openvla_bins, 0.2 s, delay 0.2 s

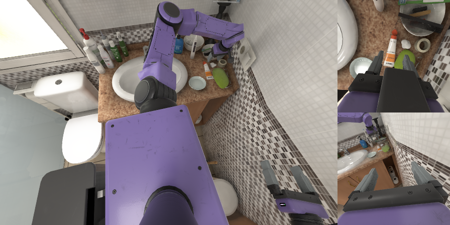R 386 190 387, 15 -73 66, 98 18 -3, 94. L 294 -352 734, -6 7 100, 98 -16 7, 56. Camera 1481, 0 -43 -90

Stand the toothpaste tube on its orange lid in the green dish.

128 129 131 128 128 128 255 128 129 131 128 128 128 152
